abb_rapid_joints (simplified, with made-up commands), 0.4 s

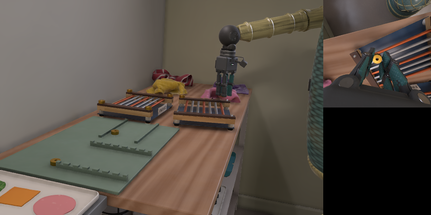R joints 146 78 25 123 -86 -76 -122, 555 -458 107, 0 1 -100, 34 94 1, 22. Torso joints 674. Base. Camera 147 862 366, 46 -86 -24, -88 -48 5
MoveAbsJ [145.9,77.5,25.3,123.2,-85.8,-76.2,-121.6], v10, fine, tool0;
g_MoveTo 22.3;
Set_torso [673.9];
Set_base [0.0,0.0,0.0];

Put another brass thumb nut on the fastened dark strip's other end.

MoveAbsJ [150.9,86.4,23.1,119.9,-89.8,-83.4,-145.0], v200, fine, tool0;
g_MoveTo 14.7;
